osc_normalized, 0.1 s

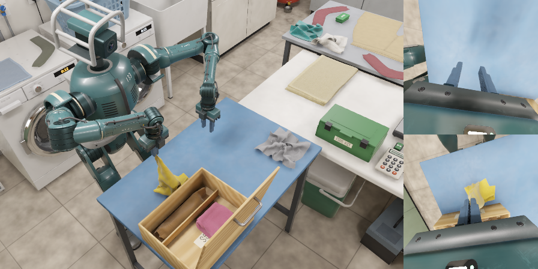R 363 -52 1039, -15 1 -99, 2 100 0, 3. L 350 279 919, 1 -6 -100, 100 -1 1, 38. Base. Camera 1146 -596 2084, -48 50 -72, 75 66 -4

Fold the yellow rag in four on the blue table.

[0.019, -0.053, -0.050, 0.006, -0.013, 0.002, 0.90, 0.000, 0.000, 0.000, 0.000, 0.000, 0.000, 0.30, 0.000, 0.000, 0.000]
